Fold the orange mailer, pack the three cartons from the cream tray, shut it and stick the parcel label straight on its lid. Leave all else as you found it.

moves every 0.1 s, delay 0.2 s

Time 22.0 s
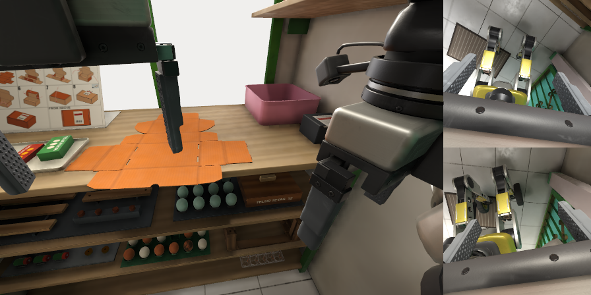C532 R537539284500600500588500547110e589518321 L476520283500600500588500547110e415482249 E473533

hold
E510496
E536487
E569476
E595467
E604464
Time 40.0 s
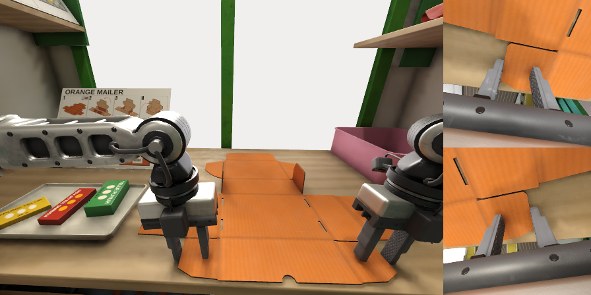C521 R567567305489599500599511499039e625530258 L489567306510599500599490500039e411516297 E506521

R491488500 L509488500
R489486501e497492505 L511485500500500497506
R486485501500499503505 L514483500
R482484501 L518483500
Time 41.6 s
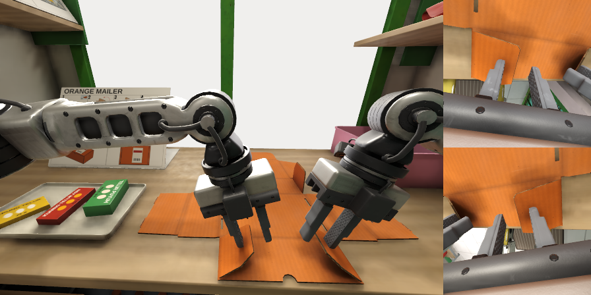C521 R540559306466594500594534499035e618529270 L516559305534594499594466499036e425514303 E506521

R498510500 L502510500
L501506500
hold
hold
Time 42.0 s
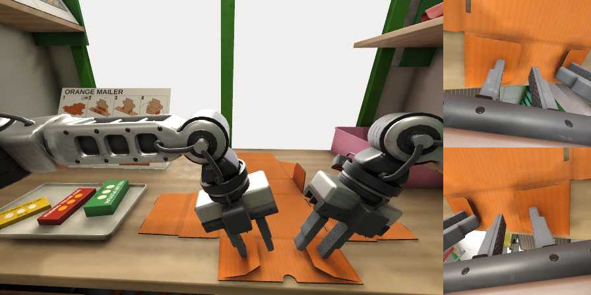C521 R539563305462593501593538499035e619530268 L517563305537593500593463499036e424517303 E506521

R504487500499500497500 L496487501500500503500
R510472500499500494500 L490472501500500506500
R517459500500500492500 L483459501500500507500
R521457499499502492500 L480457501500499508500e498473490
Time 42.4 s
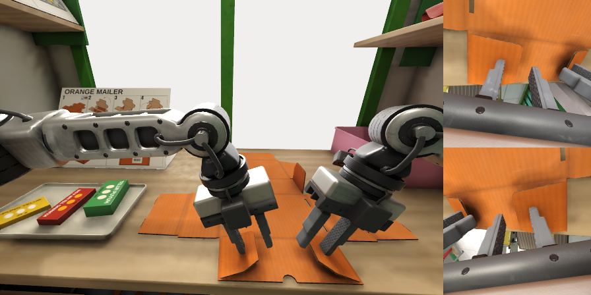C521 R541559305465594500594535499035e619529269 L515559306534594500594466499036e425516303 E506521

R518472499498514493500 L488472506498492505500
R512490500496527494503 L500491512495484502500
R509500501495533495500 L507501518492476500500
R508501500495534496517 L510502520491471499500
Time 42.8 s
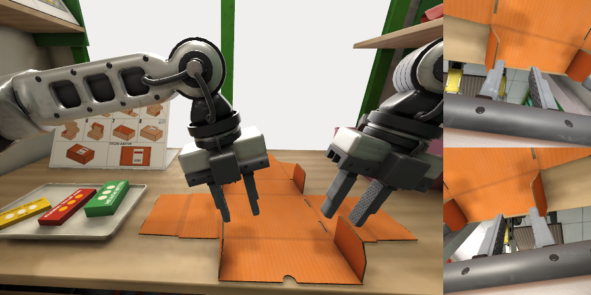C521 R548545305476597502596524484036e617521269 L510545307526596500596474508036e424506300 E506521

R508500499496534496500e501491495 L510502521491470499500
R508500500496534496518e499489496 L509502521492470500500
R508500500495534496500 L510503521492470500500
R508501500495534496517 L511504520491470499500e511496501
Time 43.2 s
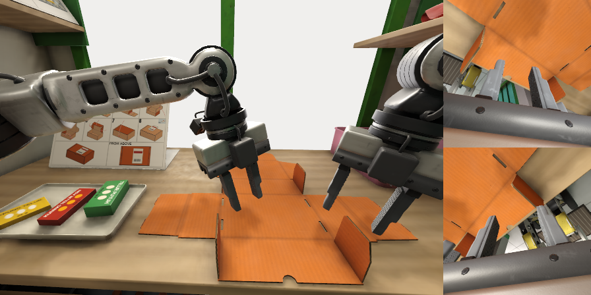C521 R552545305485599506576515437069e617518267 L513545316528596498583477551036e428506301 E506521

R508502500496534496500 L510507519491470499500
R507504500496534495507 L510509518492470499515
R504506500495534495500 L511513515492470499500
R501508500495531496500 L511516513492470499533
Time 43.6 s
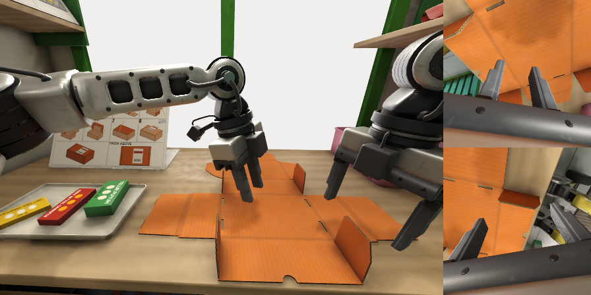C521 R556546305496600504529505404098e616514267 L518548326529596498545488588037e435505302 E506521

R500512499497519498500 L510518511492472500500
R500516500 L510519509493476500519
R500517500500501500500 L510520507496486499500
R500517500e503504498 L509519507499495499500
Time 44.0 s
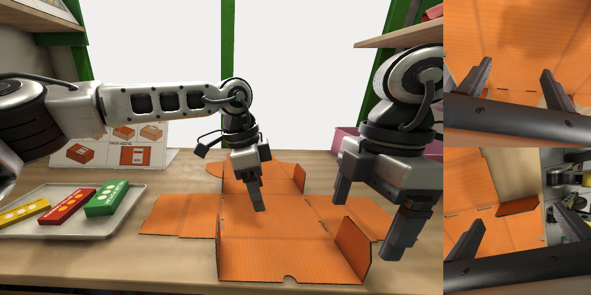C521 R556550305500600500499500400098e615513269 L522555331530595499509498600084e439506303 E506521

R500517500 L507516505
R500516500 L505510503
R500510500 L502505502
hold
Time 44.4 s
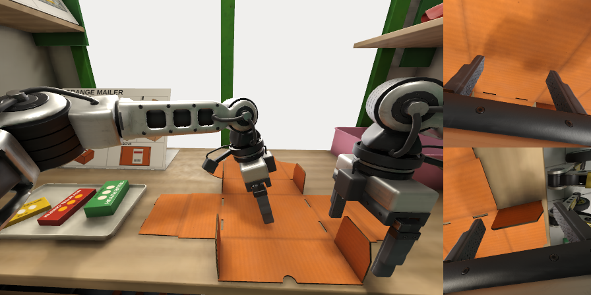C521 R556558305500600500499500400098e616517268 L526563333531595500500500600089e443510305 E506521

L500500500
hold
L500501500
R499504503 L500506500
R499507506501500500500 L500512500
L500515500
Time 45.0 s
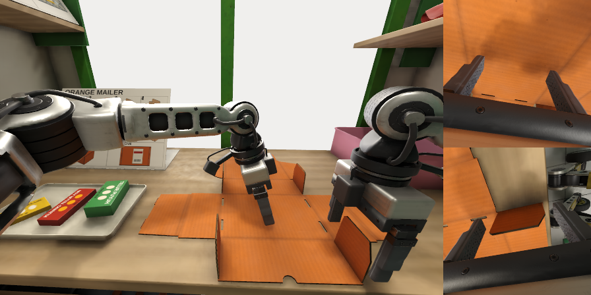C521 R556559305500600500499500400098e617517268 L526564334531595500501500600089e443511305 E506521

R500501502 L500514500500500501500
R500501504 L500514500
R501500507
R502496508
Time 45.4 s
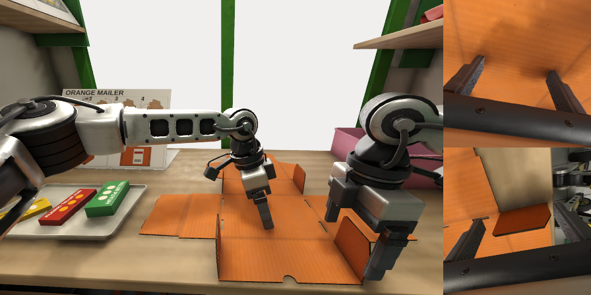C521 R556561307500600501499501400098e616518269 L526566334532595500501500600089e443512306 E506521

R502492508
R502490511
R503490513 L500514499
R502489514
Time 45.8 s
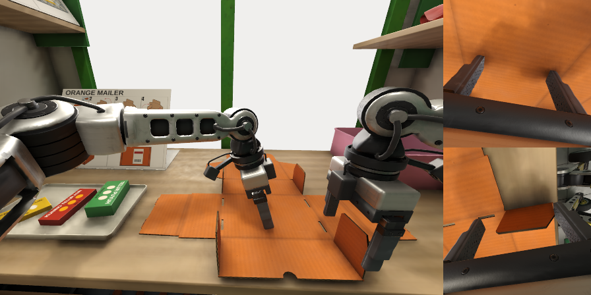C521 R556558310500600500499500400099e615517271 L526566334531595500501500600089e443512306 E506521

R501489516
R501490518
R501491519
R501492521
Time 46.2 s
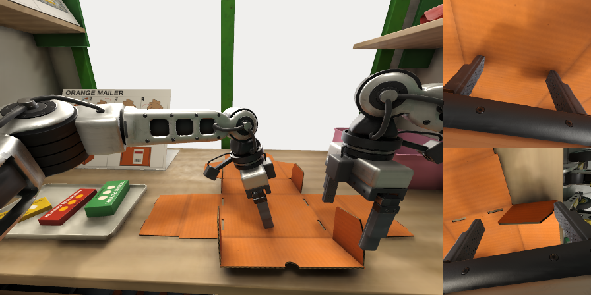C521 R557553314500600499499499400100e613515273 L526566335532595500500500600089e443512306 E506521

R500494522
R500497522
R500499522
R500502522
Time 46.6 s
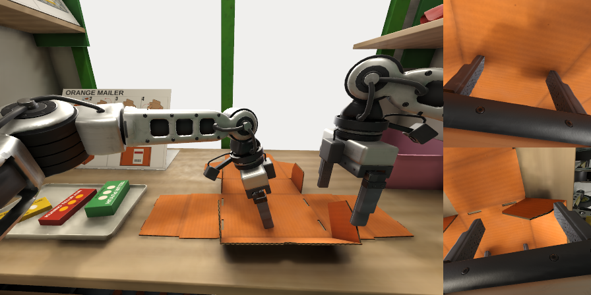C521 R557549321500600498499498400099e609514276 L526566335532595500500500600089e443512306 E506521

R500504521
R500506518
R500508514502500500487
R500509511
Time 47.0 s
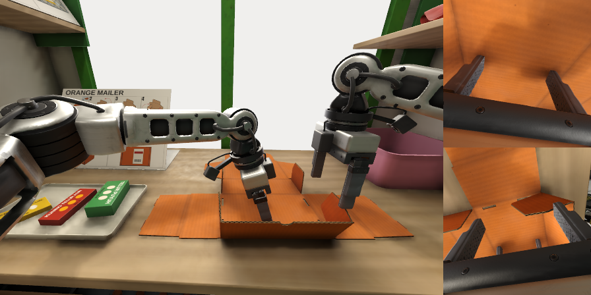C521 R556547329500600499499499400098e605513280 L526566334532595500500500600089e443512306 E506521

R500509509502500500479
R500508506
R500505505
hold
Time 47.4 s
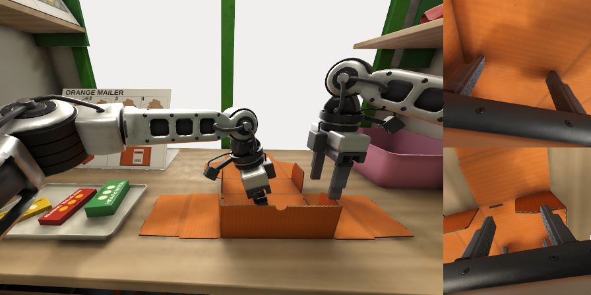C521 R556549332500600499500499400065e603513282 L526566334532595500500500600089e443512306 E506521

hold
L501504498
L500492498500502501490e501492497
Re501498498 L499475497500501497500
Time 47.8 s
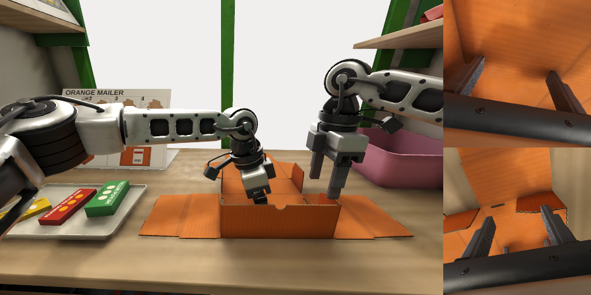C521 R556549333500600500500500400066e603513282 L526566334531595500500500600089e443512306 E506521

L497460498500500494471
L497458496500500492500
L501452494501499487489
L508453483502498483500
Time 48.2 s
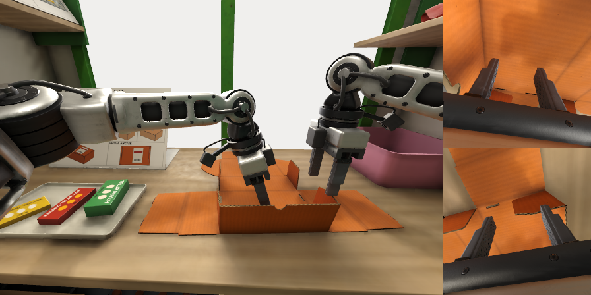C521 R555546333496600502500502400065e603511280 L525555332533594498501502600051e440507304 E506521

L515456473503498480500
L518473465502500483500
L518498467500500489500
L517509479
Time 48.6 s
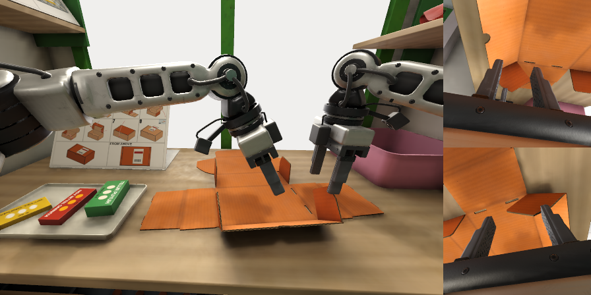C520 R556546333496600500500500400066e604512281 L529542323549587501499500600041e435504302 E506521

L515517494e508501502
L516524501
L517525502500500499479
L516523502
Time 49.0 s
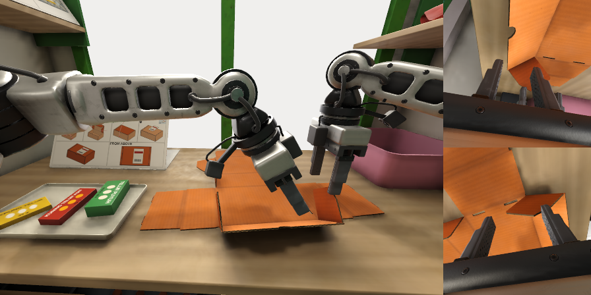C521 R556546332499600498500498400067e602511282 L536546315555583501499500600041e434504302 E506521

L512518502
L507511501
hold
hold
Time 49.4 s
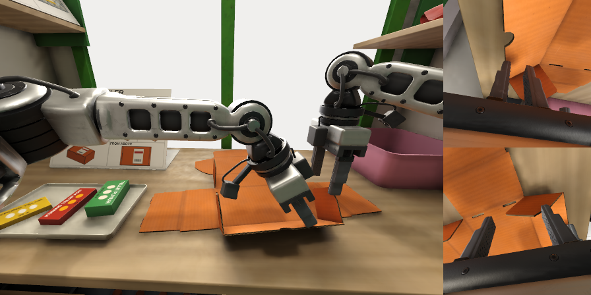C521 R556546332500600498500498400067e602511282 L542554315556583501499499600020e440507304 E506521

L501502501499500501480
hold
L500502502500500500500
hold
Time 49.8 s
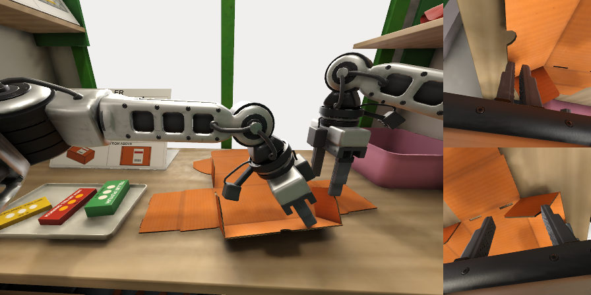C521 R556547332500600498500498400067e602511282 L542555315555583501499500600000e440507304 E506521

R500506504 L500500501
R500494509
R500487517501500500517
R499489529 L500502501
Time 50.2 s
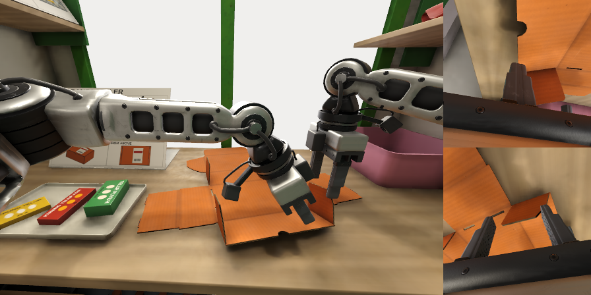C521 R556549334500600499500499400065e602512281 L542555315556583501499500600000e440507304 E506521

R499496539501499500515 L500504500
R499502543 L500506500
R499505542 L500506500
R499517533
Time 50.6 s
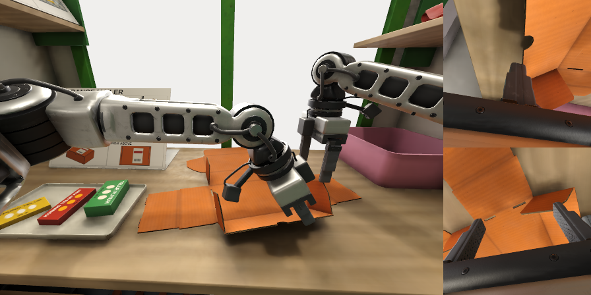C521 R555545347500600500500500400098e593510287 L542556315556583501499500600000e440507304 E506521

R500530522501499499500
R501531512
R500524504 L500501500
R500513500
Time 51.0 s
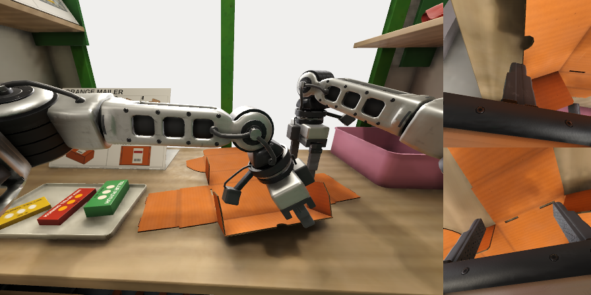C521 R555554360500600500501500400098e579514294 L542557315556583501499500600000e440508304 E506521

hold
hold
R502493500 L493491500
R504485500 L484481501
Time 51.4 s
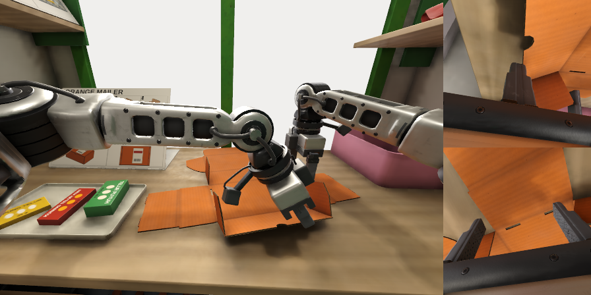C521 R555558360500600501501501400098e581517294 L542557315556583501499500600000e440508304 E506521

R505478500 L477476505
R506475500500500500497 L473477511500500500524
R507474500 L474487522
R507474499 L476497532500500501540
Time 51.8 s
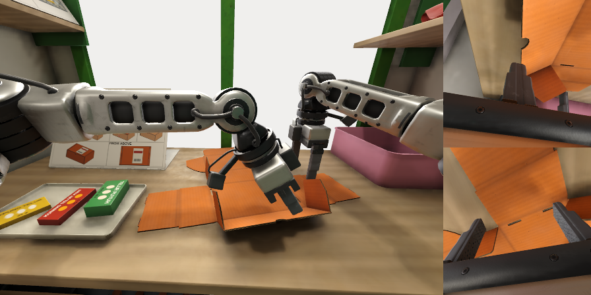C521 R557551360500600501501501400097e579514294 L534549317556583501499500600000e434506302 E506521

R507475497 L477504536499497505530
R507476493 L478506536499493509534
R505482486 L480510536499491511500
R503488479 L483514535499491512508e515496502
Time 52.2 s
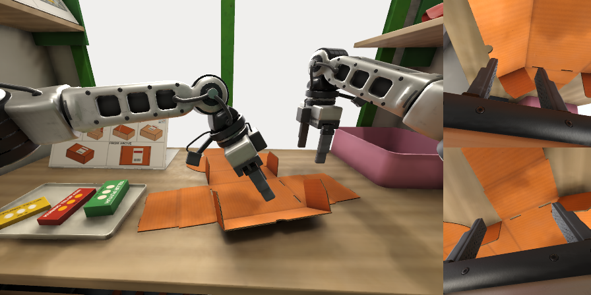C521 R560540359500600501501501400095e576509293 L523548330552586502495501600068e428508302 E506521

R502495475e531493485 L489523531499491512500e521498504
R500499473499501501497e530492482 L495530525500492511500
R499501472499501501500e527492482 L498528518500494508500
R499501472e524492481 L500521512500497504500
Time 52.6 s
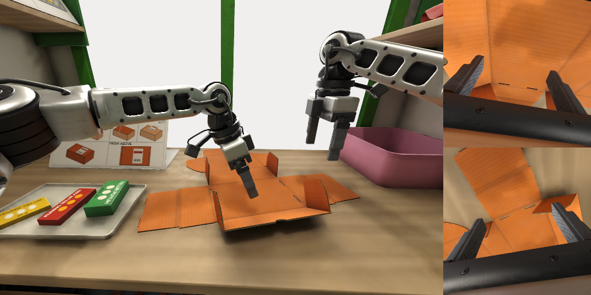C521 R561535350500600501501501400095e586505288 L517556345535593506482501598090e435508303 E506521

R499501472e521495483 L500515506
R499501473e520498484 L500512501
R500501473 L500511500
R499501473499501500500 L500511499
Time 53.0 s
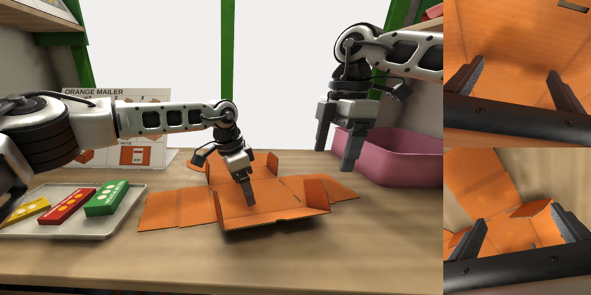C521 R561536338500600501500501400092e597502280 L516565349530595506478500598090e440511305 E506521

R499501473 L501509497500501501500
R498502474 L503509493500503501500
R496504474 L505509488500505501500
R494506475 L505509486500506501500
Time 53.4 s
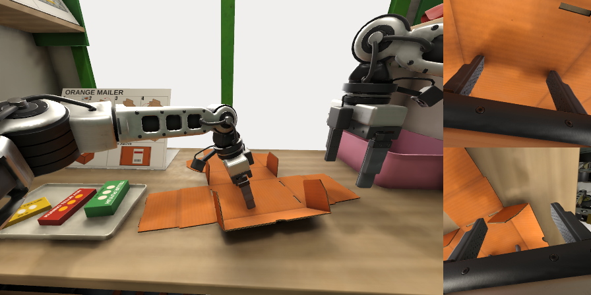C521 R561536325500600500499500400092e605502274 L517566349531595507479500598089e439512305 E506521

R492508476500501501500 L506510484500507501500
R491509478 L507509483500507501500
R492508483 L507510483500507501500
R494506489499500500500 L507510483500508501500
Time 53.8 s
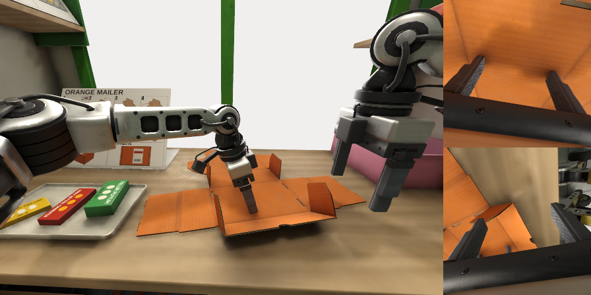C521 R558539314500600501499501400092e610504269 L518566344531595504487500599089e439512305 E506521

R497503495 L507510484500507501500
R499501499 L507509484500506501500
L506510486500506501500
L505510488500505500500
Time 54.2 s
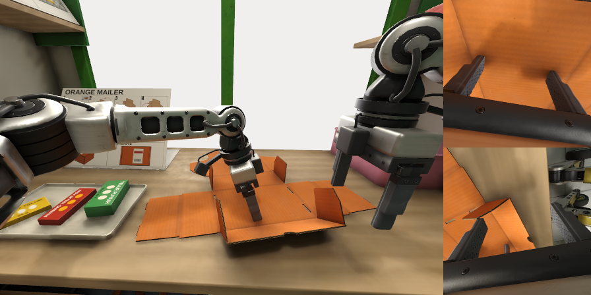C521 R556541310500600500498500400092e612504268 L521566338531595501496500600089e439512305 E506521

L504510491
L503510495500502501500
hold
hold
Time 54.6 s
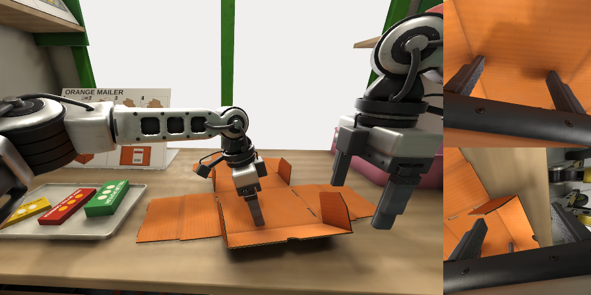C521 R556541310500600500498500400092e612504268 L522566335531595500501500600089e439512305 E506521

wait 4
R501501502
hold
R500500501
R500500500
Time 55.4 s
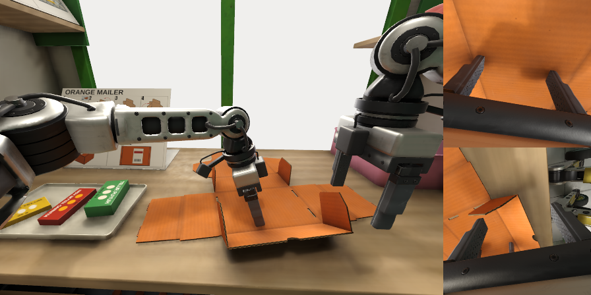C521 R556541310500600500499500400092e612504268 L522566335531595500501500600089e440512305 E506521

R507501505 L502509497
R519503515499498500500e503503498 L501508497
R531505525498497500500e503505499 L501507498
R538506532499496500500 L501506498
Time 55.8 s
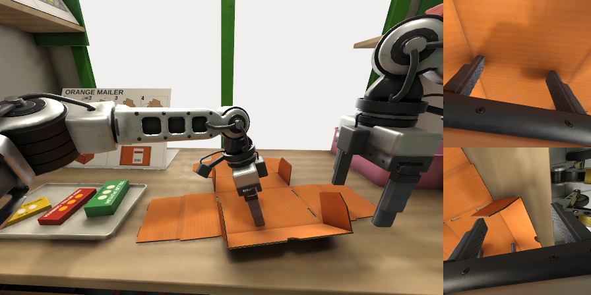C521 R559542313500600499500499400092e612505268 L522566335531595500501500600089e440512305 E506521

R538510538499496500500 L501505499
R532516543498496499500 L500504499
R523522546498495499500 L500503500
R515526548499495499500
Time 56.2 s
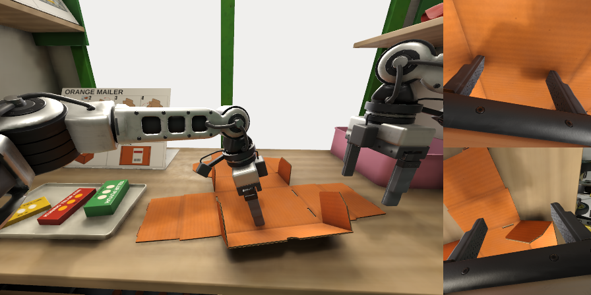C521 R573545327499600497505497400092e612508269 L522566335530595500501500600089e440511305 E506521

R512529548499496499500
R511531547499496500500
R508530537500496500500
R504527521500496499500
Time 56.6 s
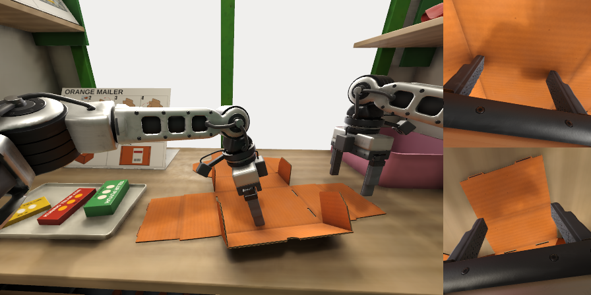C521 R581558350500600493512493401092e598515285 L522566335531595500502500600090e440511305 E506521

R501520509
R500513503
R500506499
R500503497
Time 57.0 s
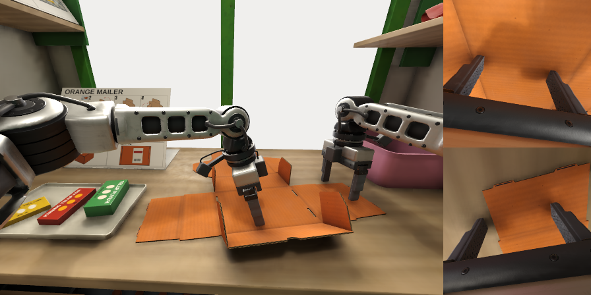C521 R582566356501600493516493401091e594519289 L522566335531595500502500600090e440511305 E506521

R501502495
R501501492499500500497
R502501490499501500500 L500503499500501500500
R502501490499502500500 L501503498500503500500
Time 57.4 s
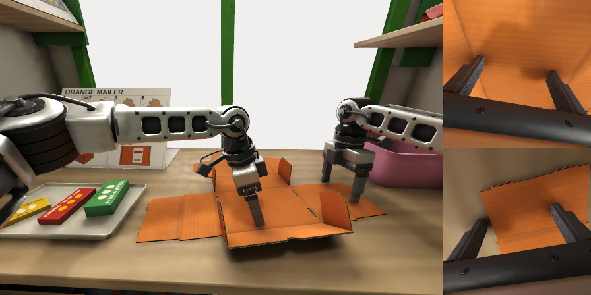C521 R582567354501600494515494401092e596519288 L522566335531595499502500600090e440512305 E506521

R503501489499504500500e510496492 L501504497500504500500
R503501487499505500500 L501504497500505500500
R504500485499505500500 L501504497500505500500
R504500484498505500500 L502504496500506501500
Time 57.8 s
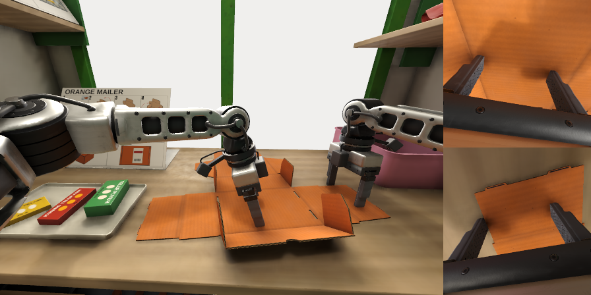C521 R583567350501600494511494401090e601518284 L522566335531595498506500600090e440512305 E506521

R504501484499505500500 L502504496500506501500
R503501485499505500500 L502504497500506500500
R503501486499505500500 L502504497500505500500
R502501489499504500500 L502504497500504500500
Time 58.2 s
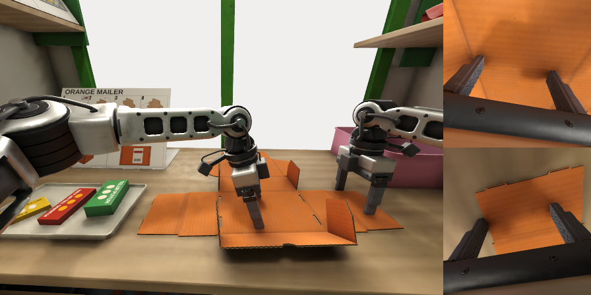C521 R585567343500600494504494400090e607518279 L523566333530595496514500599090e440512306 E506521

R502501492499503500500 L501504498500503500500
R501501495 L501504499500502500500
R500496499
R500488504
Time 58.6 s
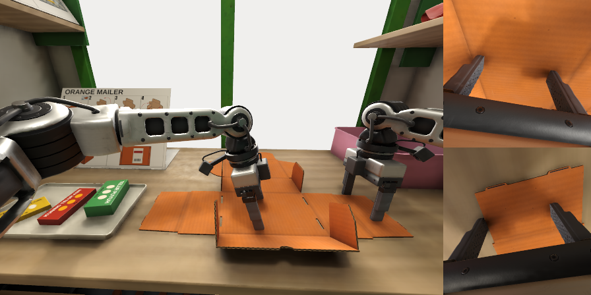C521 R586567339500600494498494400090e611518276 L523566332530595494519500598090e441513306 E506521

R498479504 L500501500
R494474497501500500500 L500496500
R491469491 L500493501500498500500
R488463487501500500500 L500494503500495500500
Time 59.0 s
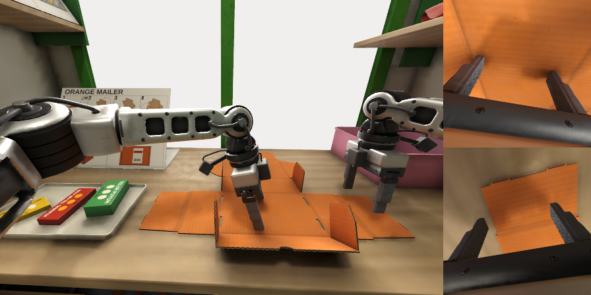C521 R585560339500600493498493400090e609516276 L523566332530595494519500598090e441513306 E506521

R484461484502500500500 L499498505500493500500
R479464480502500500500e499480491 L498499506500493500500
R474474476e500481489 L498499505500493500500
R467489473501500500500e502488490 L498499505500492500500
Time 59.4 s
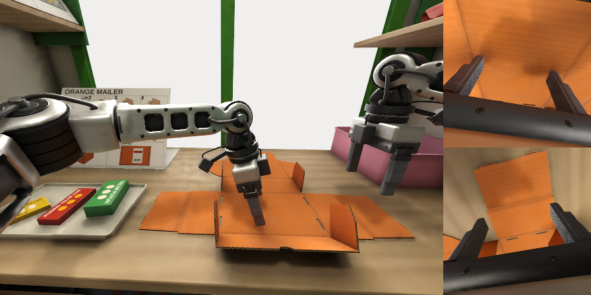C521 R579544333500600496498496400090e609510273 L523564334530595496512500599090e441512305 E506521

R464500472502500500500 L499500504500494500500
R463505471 L500500502
R467506475501500501500
R475504481501500501500
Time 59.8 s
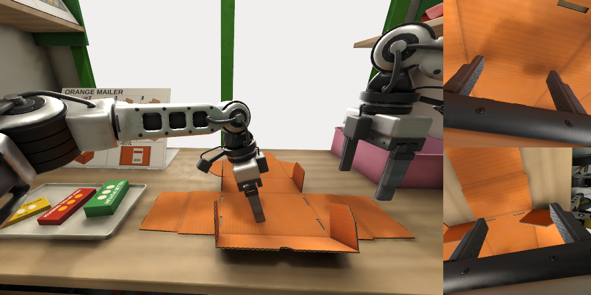C521 R565540321501600499498499400090e610504269 L522564336530595499502500600090e440511305 E506521

R485503489
R494501495 L500500500
hold
hold
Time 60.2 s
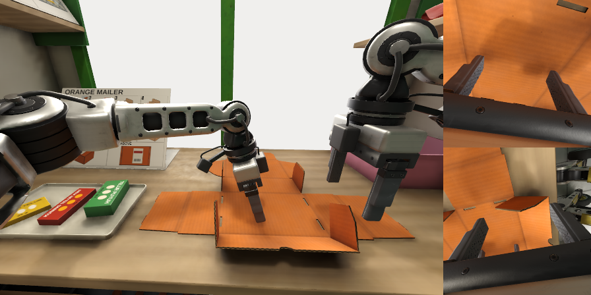C521 R555541313500600500498500400090e610503269 L522564336530595499502500600090e440511305 E506521

hold
R499504501 L500503500
R499508500 L499506500501499499500
R500514500 L499509500
R500518500 L500510500500500500500
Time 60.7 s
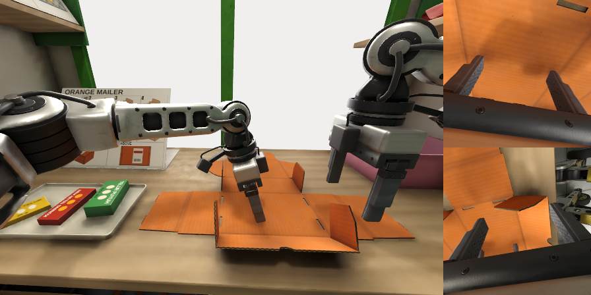C521 R555542313500600500498500400090e610503269 L522564336530595499502500600090e440511305 E506521

R500519502 L500511500
R500515505 L500514500
R501509509e497500503 L500515500
R501504514
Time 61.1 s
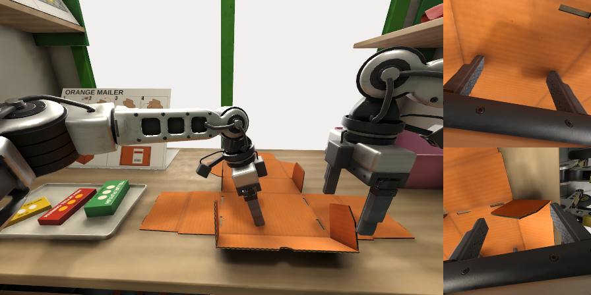C521 R555549314500600500498500400090e611506270 L522566336532595500502500600090e439512306 E506521

R501498516
R501496518
R501497520
R501499521
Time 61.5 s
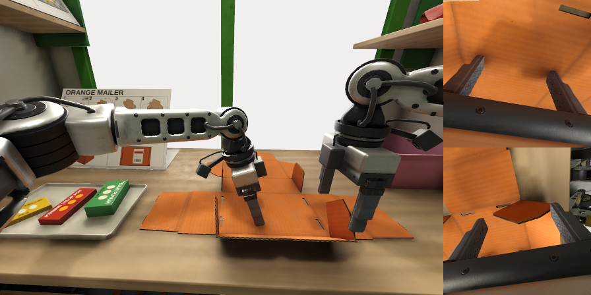C521 R555550318500600499498499400090e609506272 L522566336532595500502500600090e439513306 E506521

R500501520
R500503520
R500504519
R501506516501500500496
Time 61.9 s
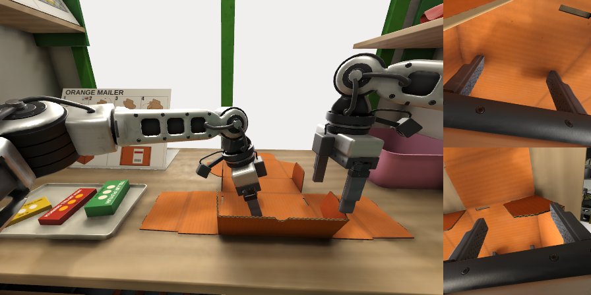C521 R555548326500600499498499400090e605505276 L522566336532595500502500600090e439513306 E506521

R501507513
R501507510501501500477
R501509507
R501510507
